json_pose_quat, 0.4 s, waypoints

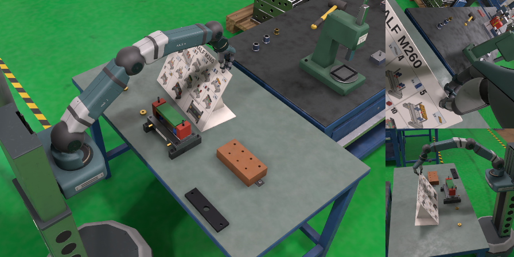R 768 -14 264, -15 -12 -98, 98 13 -17, 0, tips 16 40 125, 23 56 125, 7 52 126. Base. Camera -210 -1077 1411, 42 55 -72, 79 -61 -1
{"arm": {"position": [0.768, -0.014, 0.264], "rotation": [0.019, -0.651, -0.753, 0.096], "gripper": 0.000, "thumb": [0.016, 0.040, 0.125], "index": [0.023, 0.056, 0.125], "middle": [0.007, 0.052, 0.126]}, "base": [0.000, 0.000, 0.000]}

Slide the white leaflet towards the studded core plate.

{"arm": {"position": [0.762, -0.016, 0.264], "rotation": [-0.019, -0.594, -0.795, 0.122], "thumb": [0.015, 0.050, 0.121], "index": [0.023, 0.052, 0.124], "middle": [0.006, 0.045, 0.122]}}
